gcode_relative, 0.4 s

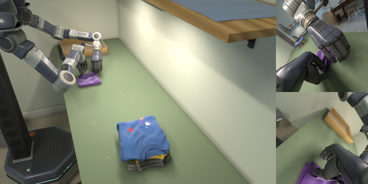R 382 72 808, 9 -6 -99, 0 100 -6, 36, tips 15 21 124, 21 73 126, 4 73 125, -12 73 121, -28 75 109. L 478 82 811, -5 -17 -98, 27 95 -18, 16, tips 15 -31 125, 21 -62 126, 4 -63 126, -13 -63 121, -28 -65 110. Base. Camera 336 -1324 1563, 26 79 -56, 95 -30 1

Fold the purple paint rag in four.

T1 G91 G1 X-0.2 Y1.4 Z-0.2 A0.3 B0.1 C0.1 S36.8
T2 G91 G1 X0.0 Y1.5 Z0.1 A0.3 B-0.1 C0.1 S16.3
